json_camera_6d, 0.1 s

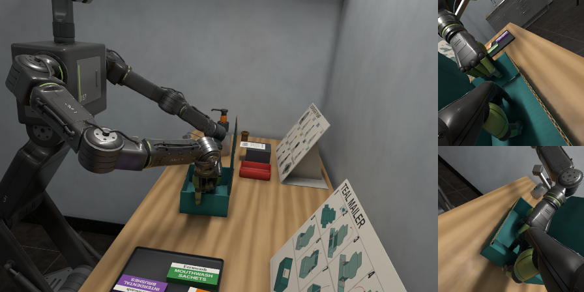R -66 170 1157, -9 96 28, 3 -28 96, 16, tips 16 25 124, 16 69 124, 6 44 71, -10 40 63, -21 39 57. L -51 165 1284, -8 94 32, 5 -32 95, 27, tips 17 -16 124, 15 -73 124, 6 -43 73, -10 -40 65, -22 -39 59. Base. Camera 1394, 8 -94 -32
{"right": {"position": [-0.066, 0.170, 1.157], "rotation": [-0.995, -0.095, 0.000, 0.027, -0.280, 0.960], "gripper": 0.016, "thumb": [0.016, 0.025, 0.124], "index": [0.016, 0.069, 0.124], "middle": [0.006, 0.044, 0.071], "ring": [-0.010, 0.040, 0.063], "little": [-0.021, 0.039, 0.057]}, "left": {"position": [-0.051, 0.165, 1.284], "rotation": [-0.995, -0.096, 0.019, 0.049, -0.316, 0.947], "gripper": 0.027, "thumb": [0.017, -0.016, 0.124], "index": [0.015, -0.073, 0.124], "middle": [0.006, -0.043, 0.073], "ring": [-0.010, -0.040, 0.065], "little": [-0.022, -0.039, 0.059]}, "base": [0.000, 0.000, 0.000]}

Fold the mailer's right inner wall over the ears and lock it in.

{"right": {"position": [-0.067, 0.180, 1.164], "rotation": [-0.996, -0.090, 0.002, 0.019, -0.184, 0.983], "gripper": 0.020, "thumb": [0.015, 0.023, 0.124], "index": [0.015, 0.073, 0.125], "middle": [0.006, 0.044, 0.073], "ring": [-0.010, 0.040, 0.064], "little": [-0.021, 0.039, 0.058]}, "left": {"position": [-0.055, 0.180, 1.293], "rotation": [-0.995, -0.099, 0.019, 0.049, -0.314, 0.948], "gripper": 0.028, "thumb": [0.015, -0.018, 0.125], "index": [0.015, -0.077, 0.125], "middle": [0.006, -0.043, 0.073], "ring": [-0.010, -0.040, 0.065], "little": [-0.021, -0.039, 0.059]}, "base": [0.000, 0.000, 0.000]}
